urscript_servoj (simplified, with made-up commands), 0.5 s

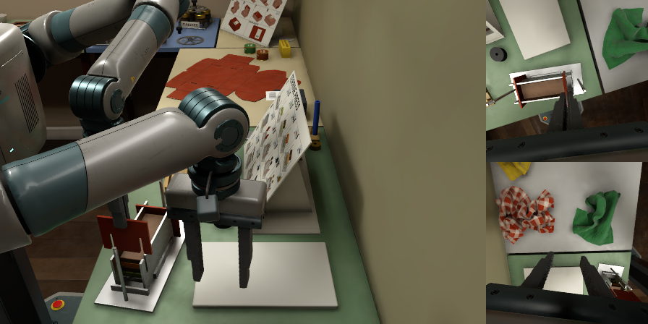R joints 110 54 -100 91 -78 95 -46, 626 -398 247, 0 0 -100, -99 13 0, 60. L joints 113 -13 -100 95 112 -74 95, 409 -215 190, -1 0 -100, -13 -99 0, 4. Torso joints 724. Base. Camera 694 -874 758, -6 84 -54, 100 6 -1
right: servoj([1.9212, 0.9455, -1.7519, 1.5894, -1.3686, 1.6666, -0.8055])
right: rq_move(135)
left: servoj([1.9745, -0.2247, -1.7490, 1.6656, 1.9543, -1.2830, 1.6631])
left: rq_move(247)
set_torso([0.724])
set_base([0.000, 0.000, 0.0000])

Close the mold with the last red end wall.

left: servoj([1.9574, -0.2339, -1.7717, 1.6743, 1.9279, -1.2621, 1.6867])
left: rq_move(255)
set_base([0.000, 0.000, 0.0001])
